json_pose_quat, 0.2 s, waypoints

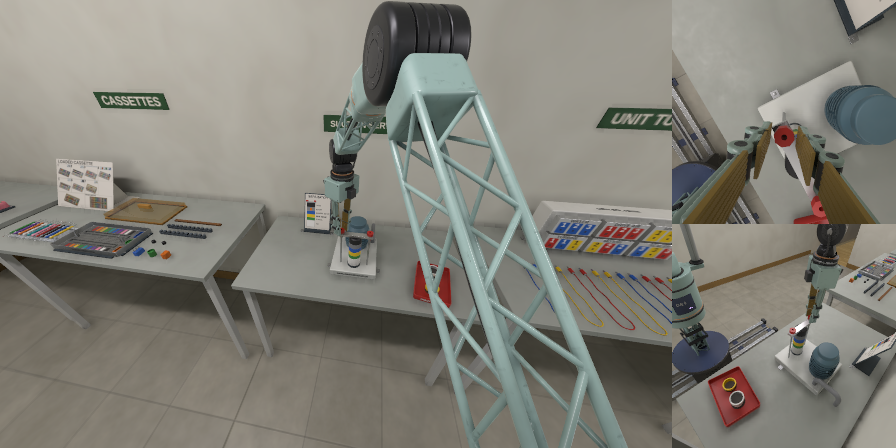R 858 331 246, 0 0 -100, 82 -57 0, 38. Camera 66 225 834, 80 13 -58, 16 -99 0
{"arm": {"position": [0.858, 0.331, 0.246], "rotation": [0.001, 0.886, 0.465, 0.000], "gripper": 0.038}}

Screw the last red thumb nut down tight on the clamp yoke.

{"arm": {"position": [0.858, 0.330, 0.246], "rotation": [0.001, 0.789, 0.615, 0.000]}}
